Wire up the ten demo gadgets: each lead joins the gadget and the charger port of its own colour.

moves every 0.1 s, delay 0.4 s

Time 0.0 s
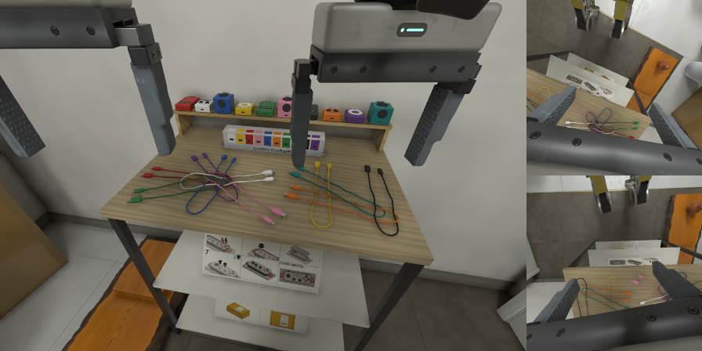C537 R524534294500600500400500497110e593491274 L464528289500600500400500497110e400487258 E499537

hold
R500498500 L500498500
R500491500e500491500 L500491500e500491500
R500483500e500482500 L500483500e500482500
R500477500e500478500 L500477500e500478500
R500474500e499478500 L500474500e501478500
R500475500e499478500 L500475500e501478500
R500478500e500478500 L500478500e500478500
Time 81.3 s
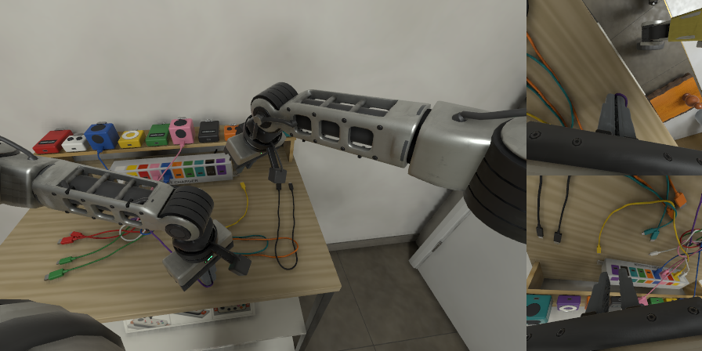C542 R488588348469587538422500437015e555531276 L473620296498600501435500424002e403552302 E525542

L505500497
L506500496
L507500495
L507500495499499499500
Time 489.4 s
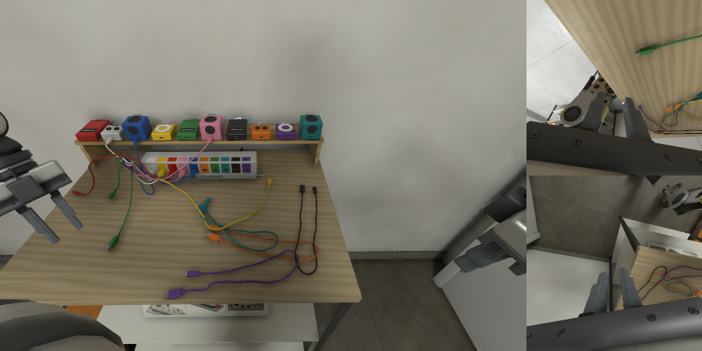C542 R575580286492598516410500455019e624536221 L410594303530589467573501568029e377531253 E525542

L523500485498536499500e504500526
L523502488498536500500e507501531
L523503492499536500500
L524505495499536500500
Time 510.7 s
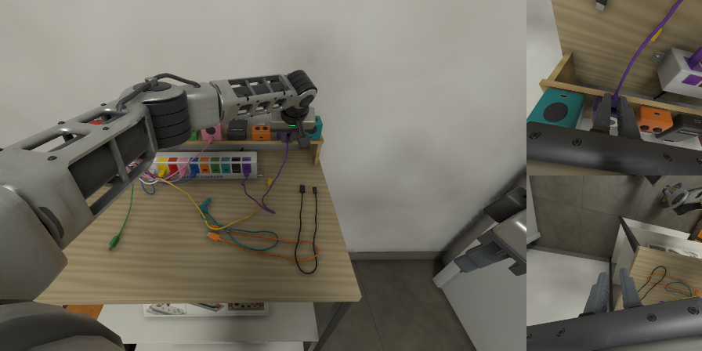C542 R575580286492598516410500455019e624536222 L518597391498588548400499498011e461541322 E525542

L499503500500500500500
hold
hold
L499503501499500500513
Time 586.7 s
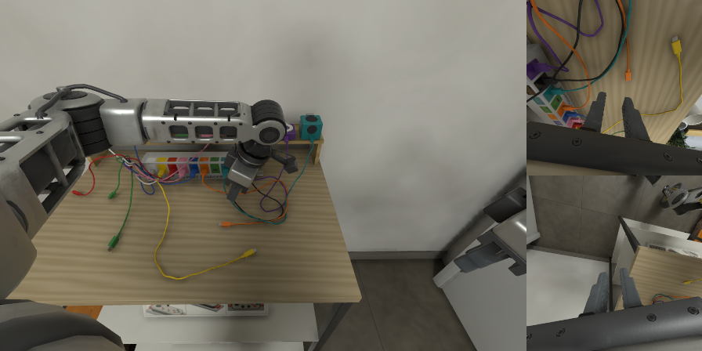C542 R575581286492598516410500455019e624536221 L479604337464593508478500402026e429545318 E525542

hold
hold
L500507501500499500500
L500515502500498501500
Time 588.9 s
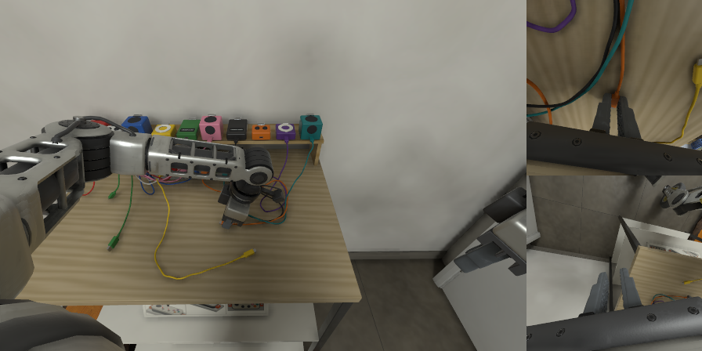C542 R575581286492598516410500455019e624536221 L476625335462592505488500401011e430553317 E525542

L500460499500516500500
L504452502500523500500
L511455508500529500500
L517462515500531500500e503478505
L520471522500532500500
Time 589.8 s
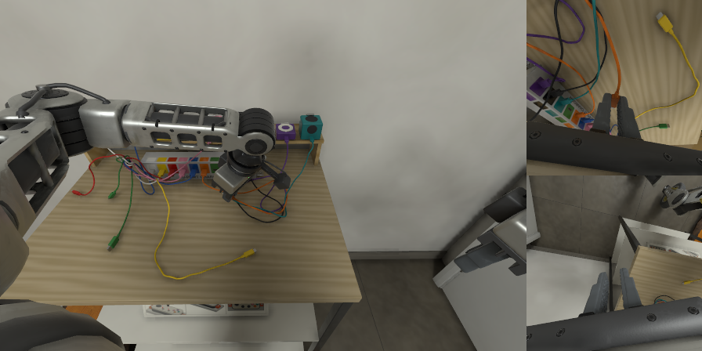C542 R575581286492598516410500455019e624536221 L482599340471593524435500424011e426540318 E525542

L521499545500532500500e510496503
L517503547501530500500e510497503
L514507547501526499500
L509508545500515499500
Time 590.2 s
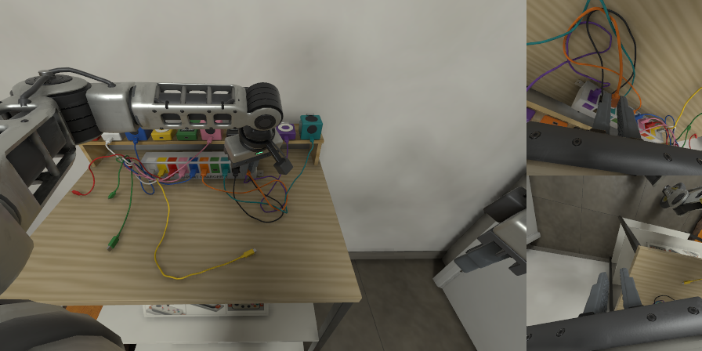C542 R575581286492598516410500455019e624536221 L492595357485593534407499463011e431538320 E525542

L505506540500505500500
L502505530
L500504519
L500502509
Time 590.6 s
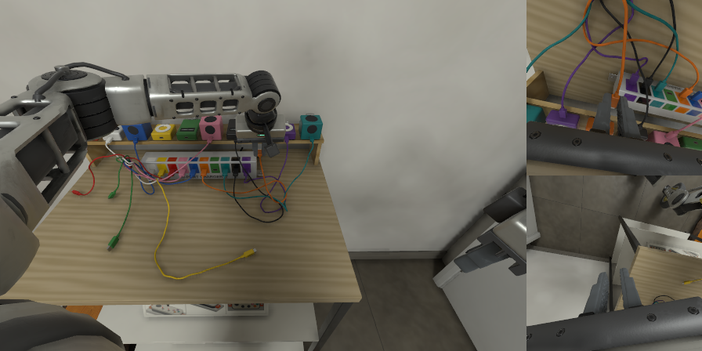C542 R575580286492598516410500455019e624536221 L498596377499593537400500497011e437538321 E525542

hold
L500500500
hold
L499500501
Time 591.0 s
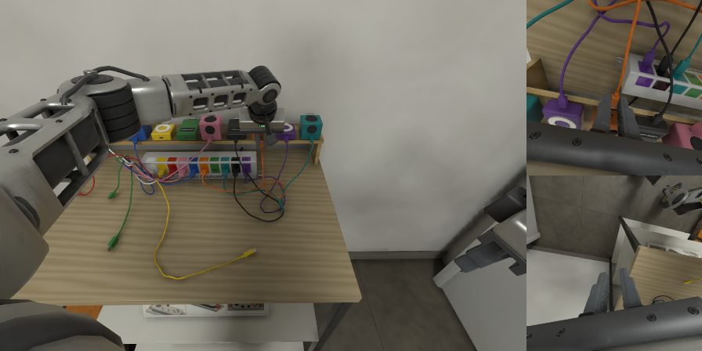C542 R575580286492598516410500455019e624536221 L499598386499593538400499498011e443539322 E525542

L498499504
L498498508
L499498509
L500499508
L500500507
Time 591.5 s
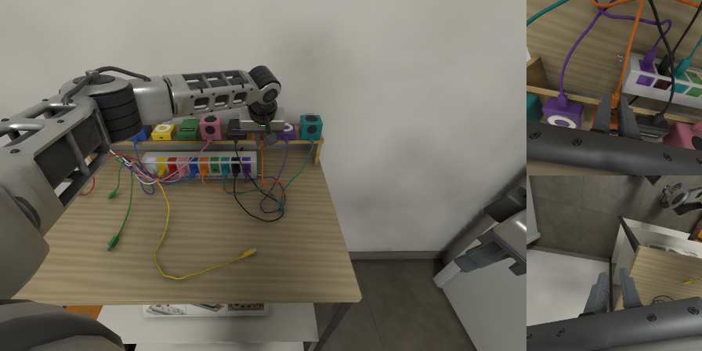C542 R575580286492598516410500455019e624536221 L499598387498593538400499498011e443539322 E525542

L499501508
L499501511
L499501513
L499501514
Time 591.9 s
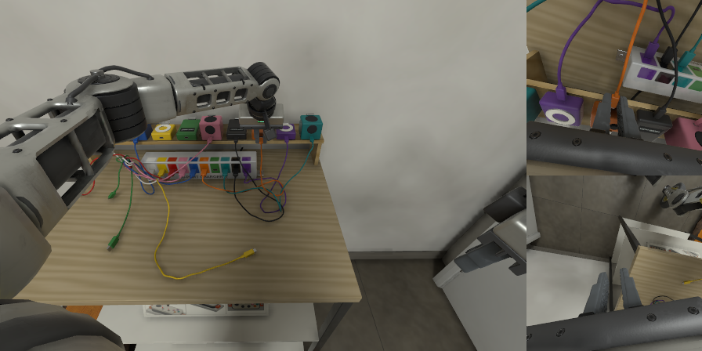C542 R575580286492598516410500455019e624536221 L498597390498593537400499498011e445539322 E525542

L498501512
L498501512503500499500
hold
hold
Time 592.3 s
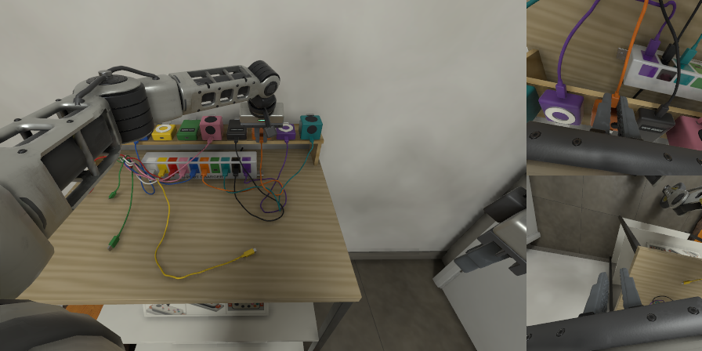C542 R575580286492598516410500455019e624536222 L498597392498593535400499498011e448539323 E525542

L499502507
L499503503
L499503501
L499503500
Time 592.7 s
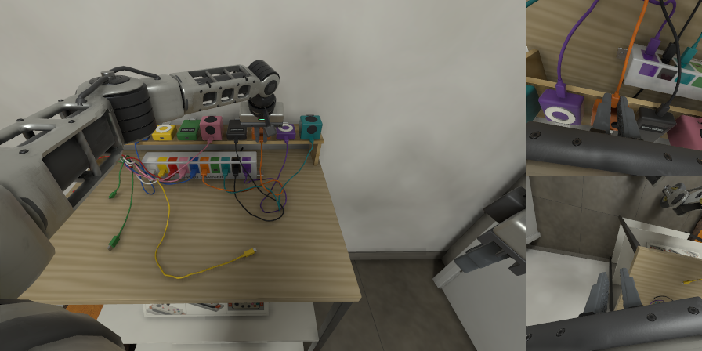C542 R575580286492598516410500455019e624536222 L498597392499594535400499499011e448539323 E525542

hold
hold
hold
L499503501500500500515
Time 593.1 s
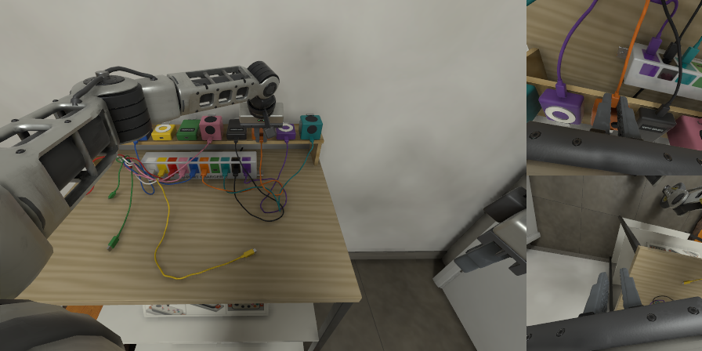C542 R575580286492598516410500455019e624536221 L498597391499593538400500498011e445539322 E525542

L499503502
L499502501
L500497497
L498487489
L496480482500502500500e481487499
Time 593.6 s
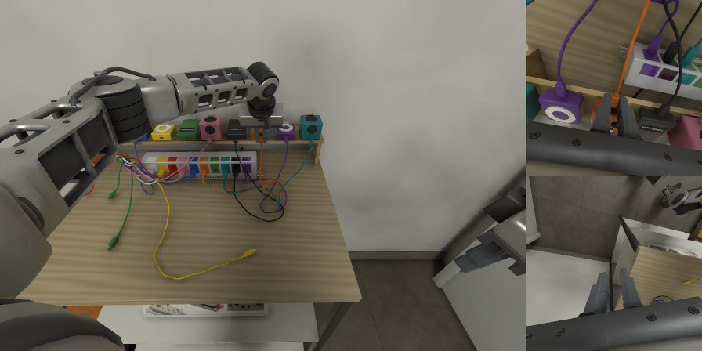C542 R575580286492598516410500455019e624536221 L498597391499592538400500499024e445540322 E525542

L493480479500515500500e469487496
L492486477500529500500
L491492478500536500500
L489496478499538500500
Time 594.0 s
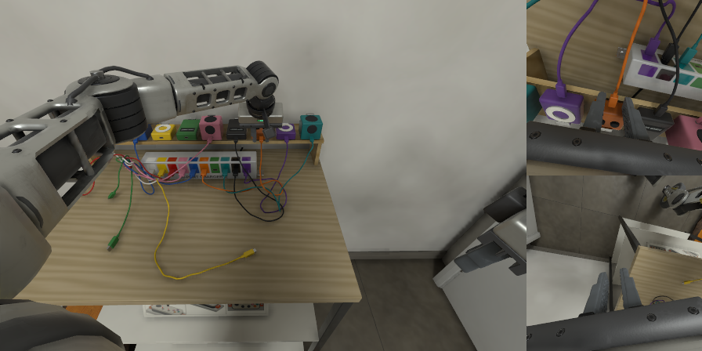C542 R575580286492598516410500455019e624536221 L498594388499592538400500499026e441537322 E525542

L484498478499538500500
L478499476500538499500
L472501474500538499500
L466502472500538500500
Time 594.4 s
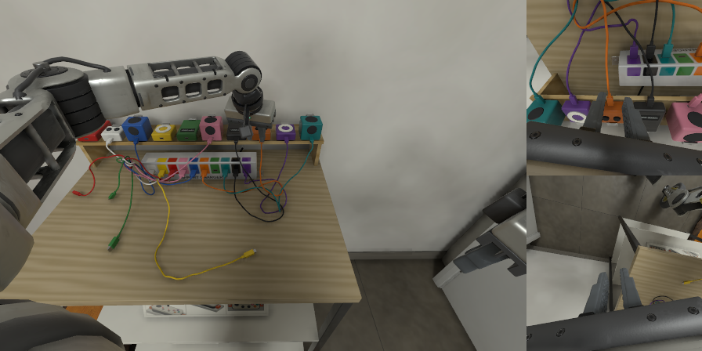C542 R575581286492598516410500455019e624536221 L494589379515592535408500540026e425536318 E525542

L460504470500538500500
L456504468500538499500
L452505466500537499500
L449506466500537500500
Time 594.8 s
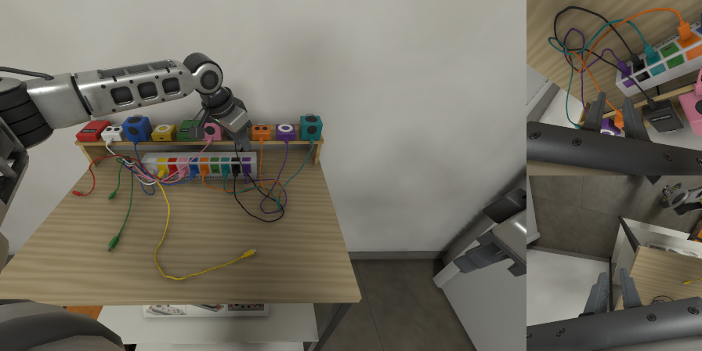C542 R575581286492598516410500455019e624536221 L484589368532592521444500583026e408537309 E525542

L449507467499538500500
L450507468499538500500
L452507471500538499500
L454508473499538499500
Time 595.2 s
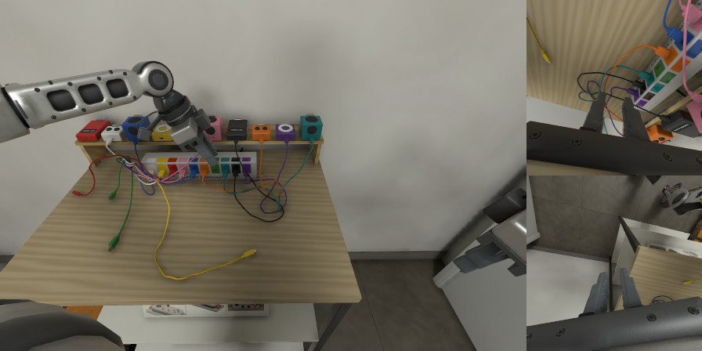C542 R575581286492598516410500455019e624536221 L464591354540592501496500600026e394536296 E525542

L457508475499539500500
L459509477500539500500
L461509480500538500500
L463510482499538500500
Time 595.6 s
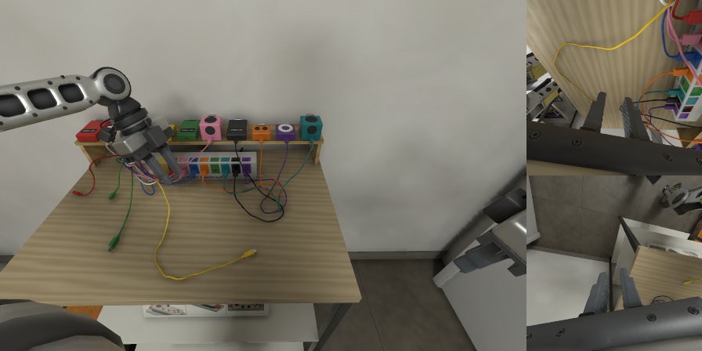C542 R575581286492598516410500455019e624536221 L443593340535591480550500587026e388534289 E525542

L465514483499538500500
L468519483499537500500
L472523484499530500500
L477526487500521500500
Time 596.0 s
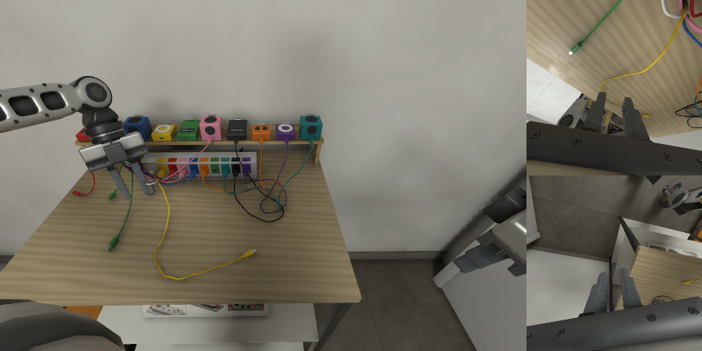C542 R575581286492598516410500455019e624536221 L425597331519591463589500546026e387534286 E525542

L485524491500511500500
L493518494
L498510497
hold
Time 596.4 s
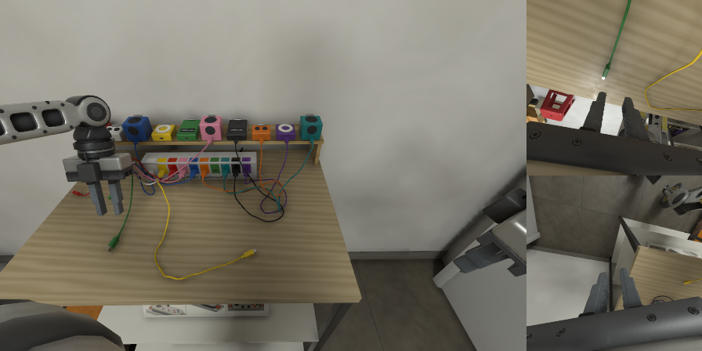C542 R575581286492598516410500455019e624536221 L412606324499590457600501499026e386534284 E525542

hold
hold
hold
L501507501500501500500
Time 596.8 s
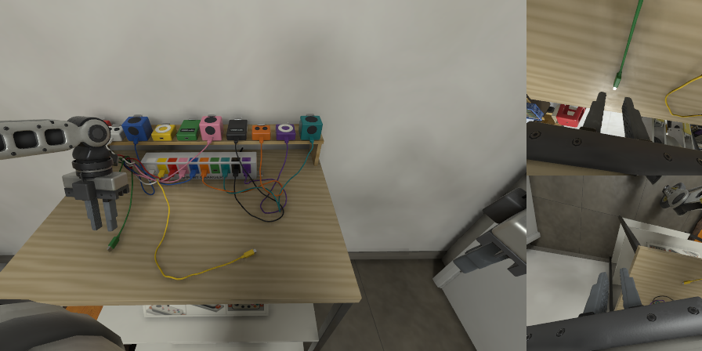C542 R575581286492598516410500455019e624536221 L409612321497590457600501493026e386534284 E525542

L501515501
L501523500500502500500
L500527500500502500500
L500522500
L500513500
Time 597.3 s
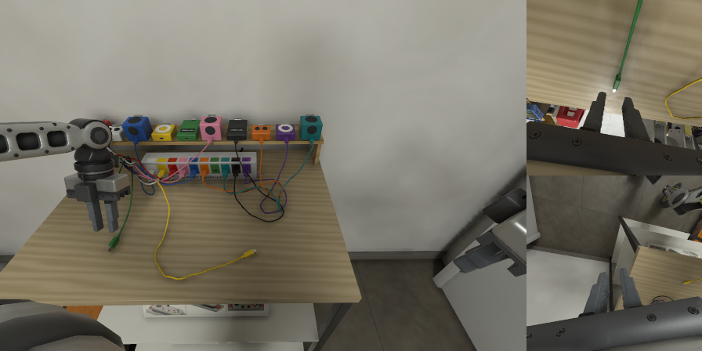C542 R575581286492598516410500455019e624536221 L409615322496590457600501492026e386535285 E525542

L500505500
hold
hold
L500500500500501500474
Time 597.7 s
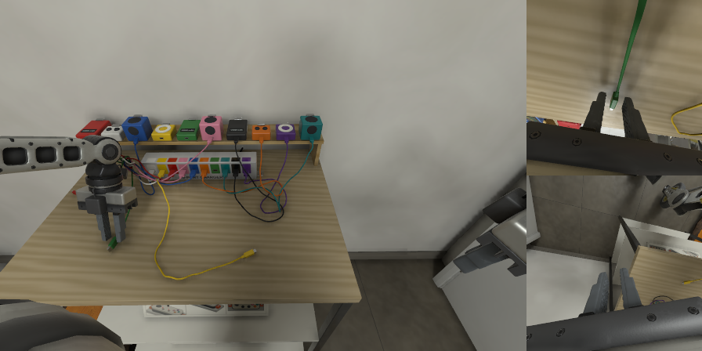C542 R575581286492598516410500455019e624536221 L409624322495590457600501491026e388538288 E525542

hold
hold
hold
hold
hold
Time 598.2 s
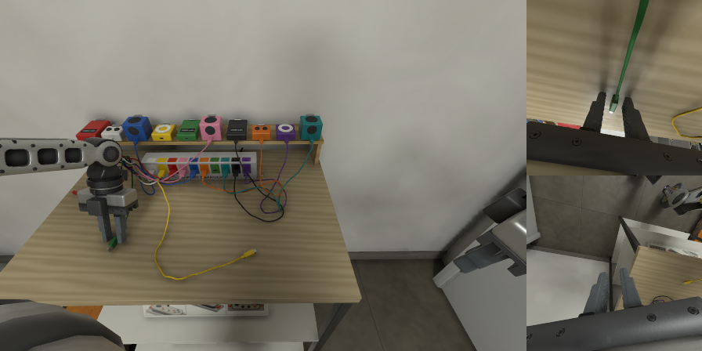C542 R575581286492598516410500455019e624536221 L409625322495590457599501490010e388538288 E525542

L506491501500493500500
L512482503500485500500
L521478506500478500500
L530478508500473500500
L536481509500470500500
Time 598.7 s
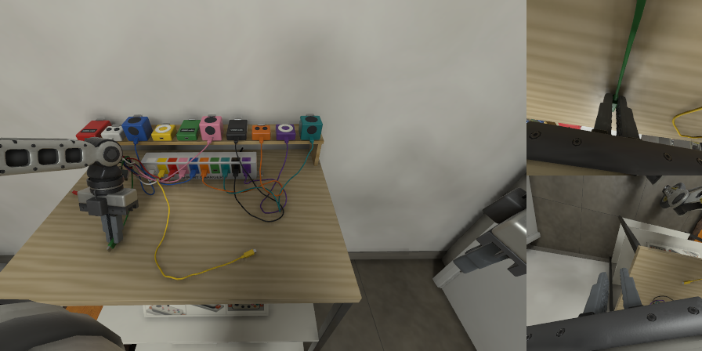C542 R575581286492598516410500455019e624536221 L411623322497590457600501494008e388538288 E525542

L538485512500470500500
L538489515500470500500
L537492518500470500500
L534494521501470500500
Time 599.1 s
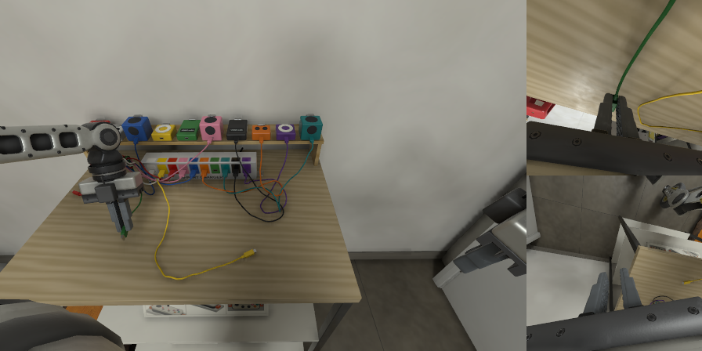C542 R575581286492598516410500455019e624536221 L422614325513590459595501531008e387536287 E525542

L533496526501470500500
L532499532500471500500
L532501536500474500500
L528502535500480500500e518507521
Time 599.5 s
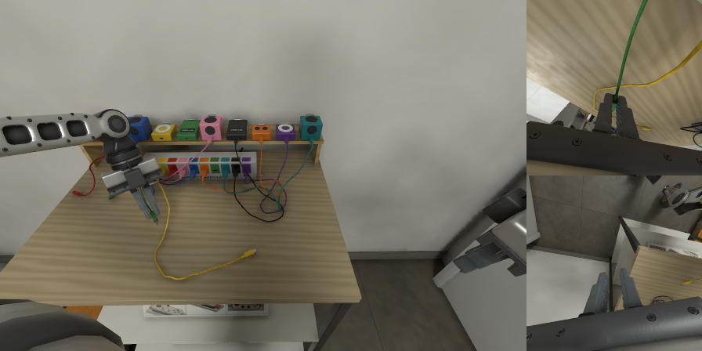C542 R575581286492598516410500455019e624536221 L438610332529591469572501569008e389538290 E525542

L522502531501486500500
L515501524501491500500
L509501515500494500500
L504501508
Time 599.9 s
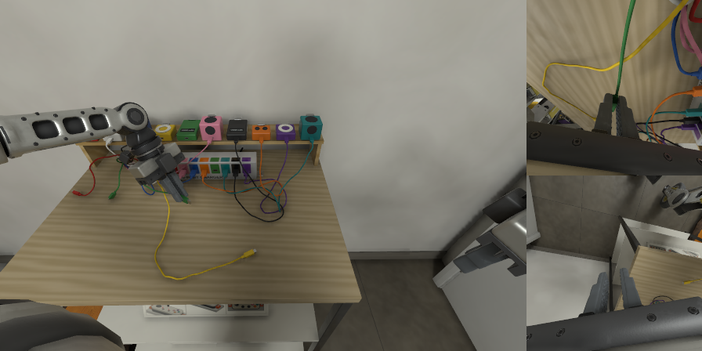C542 R575581286492598516410500455019e624536221 L451611347538591481542501591008e395541297 E525542

hold
hold
L500500499
hold
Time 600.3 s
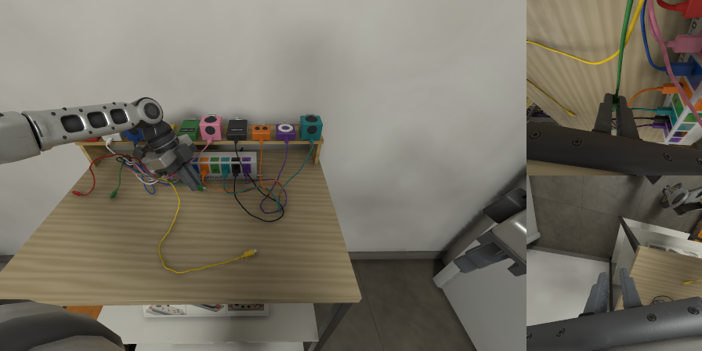C542 R575581286492598516410500455019e624536221 L456611354540591486532501595008e400543301 E525542

hold
L501500499
L503500499
L504500499
L504500499
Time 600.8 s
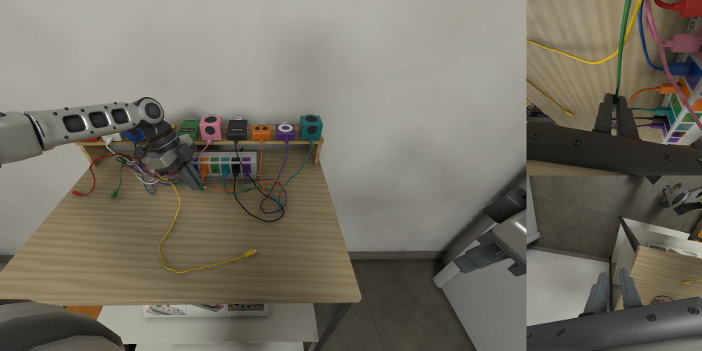C542 R575581286492598516410500455019e624536221 L456611354540591486533501595008e400543301 E525542

L504500499
L505500499
L505500498
L505500498
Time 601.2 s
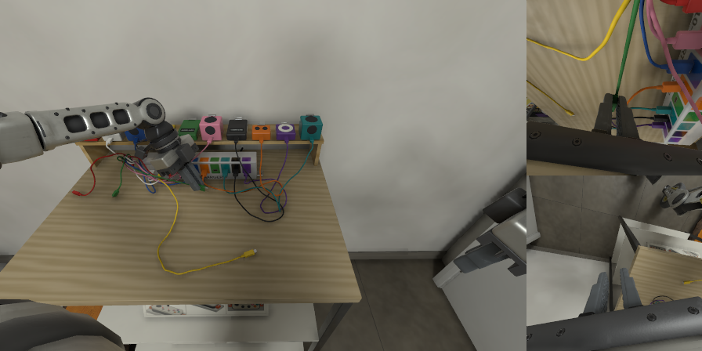C542 R575581286492598516410500455019e624536221 L457611354540591486533501595008e400543302 E525542

L504500499
L505500499
L505500499
L505500498
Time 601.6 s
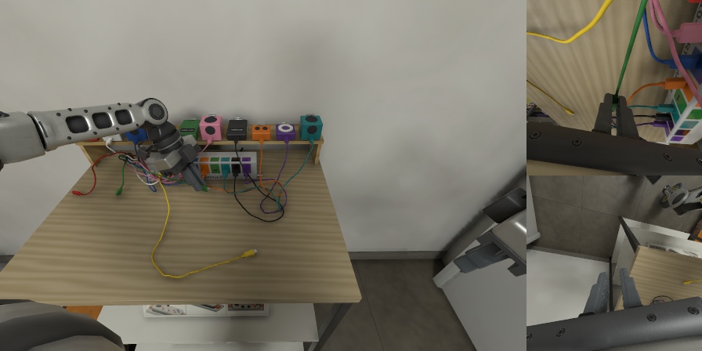C542 R575581286492598516410500455019e624536221 L459611353540591486532501595008e400543302 E525542

L505500498
L505500499
L505500499
L505500499
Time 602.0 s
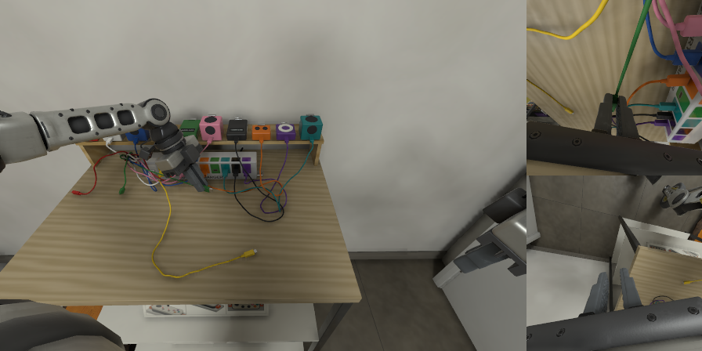C542 R575581286492598516410500455019e624536221 L460611353540591486533501595008e401543302 E525542

L505500498
L505500498
L505500498
L505500499
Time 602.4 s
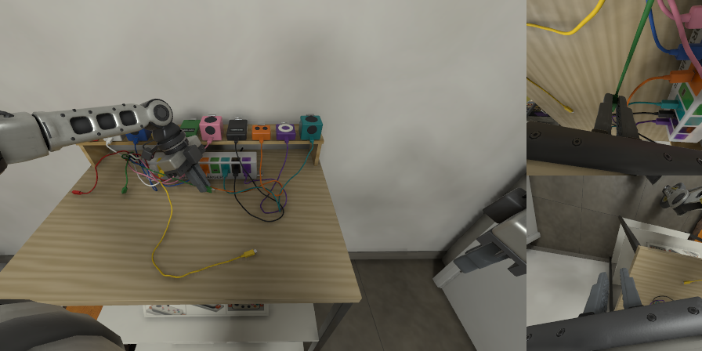C542 R575581286492598516410500455019e624536221 L462611353539591486533501595008e401543302 E525542

L506500499
L506500498
L505500498
L504500499
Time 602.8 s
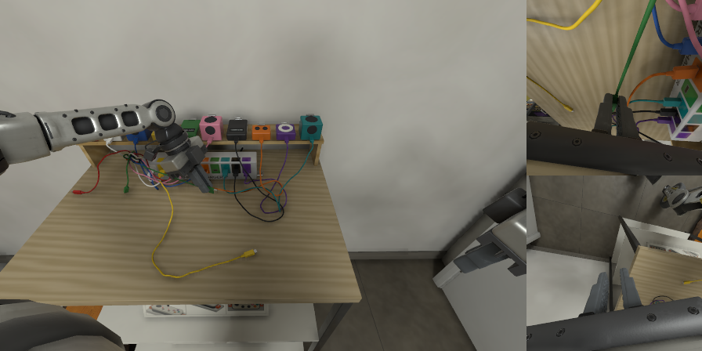C542 R575581286492598516410500455019e624536221 L463611352539591486533501595008e401544303 E525542

L504500499
L504500499
L504500499
L504500499
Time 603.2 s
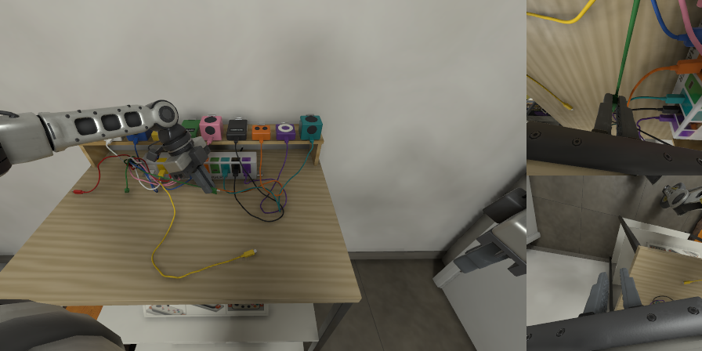C542 R575581286492598516410500455019e624536221 L465611351540591486533501595008e402544303 E525542

L504500498
L504500498
L504500499
L504500499
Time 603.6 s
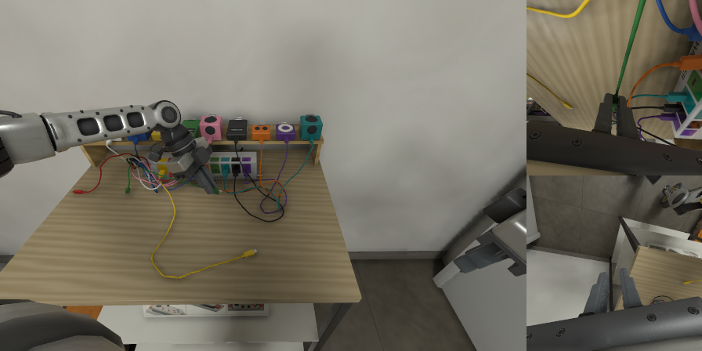C542 R575581286492598516410500455019e624536221 L467611351540591486533501595008e402544303 E525542

L504500499
L504500499
L505500499
L505500499
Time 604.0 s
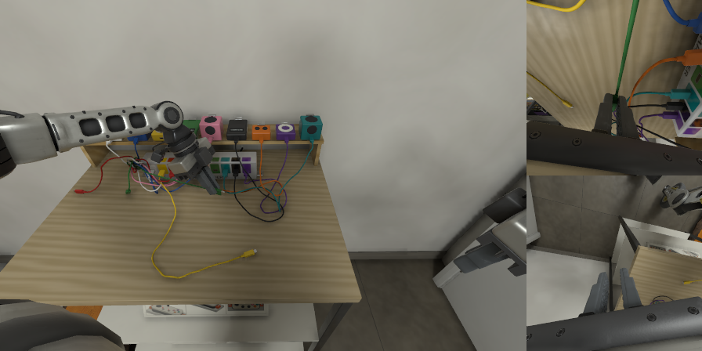C542 R575581286492598516410500455019e624536221 L469611350540591486533501595008e403544304 E525542

L504500499
L504500499
L503500499
L502500499
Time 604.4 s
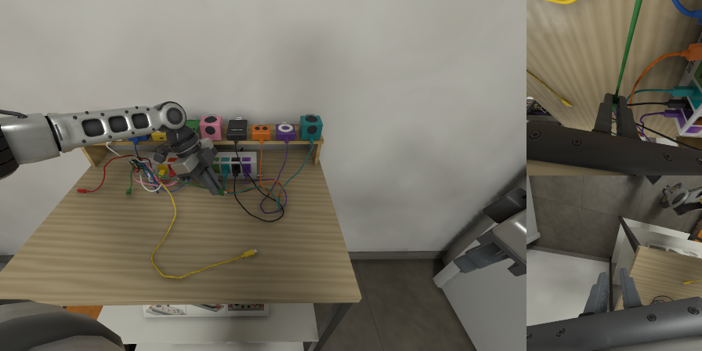C542 R575581286492598516410500455019e624536221 L470611350540591486533501595008e403544304 E525542

hold
hold
hold
hold
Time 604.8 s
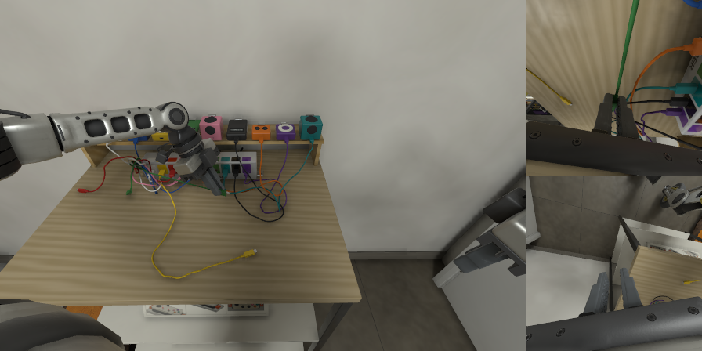C542 R575581286492598516410500455019e624536221 L472611350540591486533501595008e404545304 E525542

L500498498
L499496497500501500500
L499495497
L499496496500501500500
L499496496500501500500
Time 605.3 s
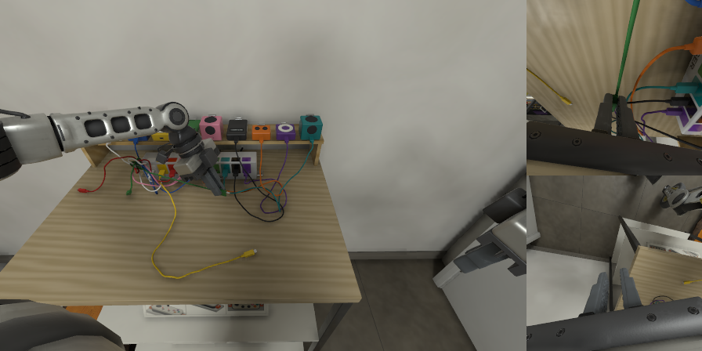C542 R575581286492598516410500455019e624536221 L472611349540591485533501595008e403545304 E525542

L499496496500501500500
L500496496500501500500
L500496496500501500500
L499495496500502500500
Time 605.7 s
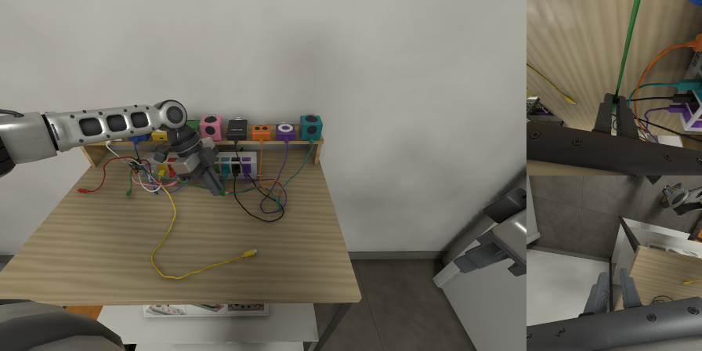C542 R575581286492598516410500455019e624536221 L471609348539591485534501594008e402544303 E525542

L499495496
L499496496500501500500
L500496496500501500500
L500496497500502500500
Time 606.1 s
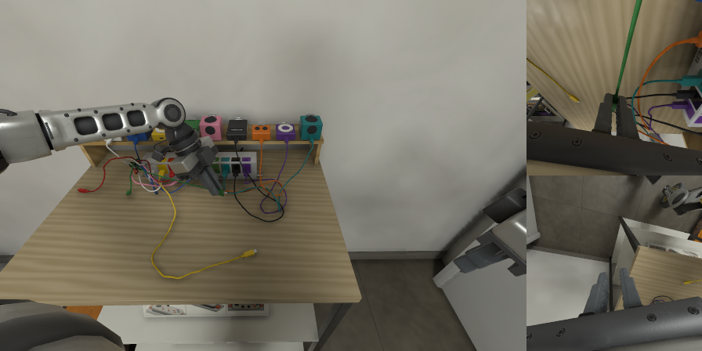C542 R575581286492598516410500455019e624536221 L471607346539591484536500593008e401543303 E525542

L499496497
L499496496499502500500
L499495495
L500495496500501500500
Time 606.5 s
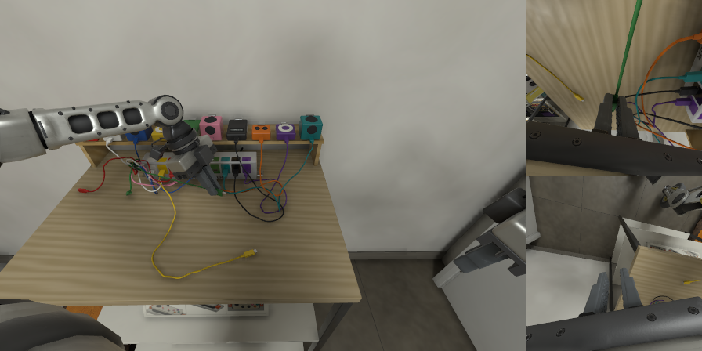C542 R575581286492598516410500455019e624536221 L470605344538591484538500593008e400542302 E525542

L500495496500501499500
L499496496500502499500
L499496496500502500500
L500496496
